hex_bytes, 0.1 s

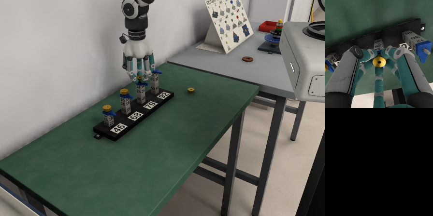R -93 472 980, -1 100 0, 96 1 -27, 26, tips 0 -20 147, 19 -6 147, 13 18 148, -12 17 146, -20 -6 148. Base. Camera 599, -1 53 85, 100 2 0

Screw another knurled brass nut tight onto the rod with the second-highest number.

8037FE7FA7F57FD63ED1D8007DD7FB8257F47FF8148197FF7EC81D7FF7DE7F87FE800800800
